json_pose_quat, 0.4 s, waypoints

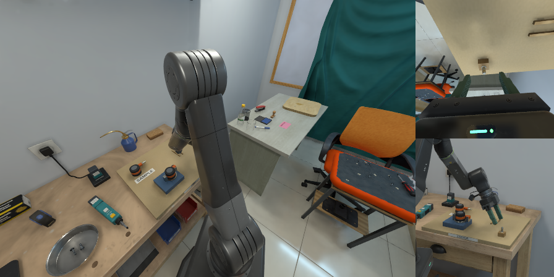R 453 271 100, 45 -17 -88, 35 94 0, 66. Base. Camera -88 31 659, 73 26 -63, 34 -94 0
{"arm": {"position": [0.453, 0.271, 0.100], "rotation": [0.244, 0.170, 0.954, -0.046], "gripper": 0.066}, "base": [0.000, 0.000, 0.000]}

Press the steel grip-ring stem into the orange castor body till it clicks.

{"arm": {"position": [0.459, 0.269, 0.098], "rotation": [0.254, 0.171, 0.951, -0.044]}}
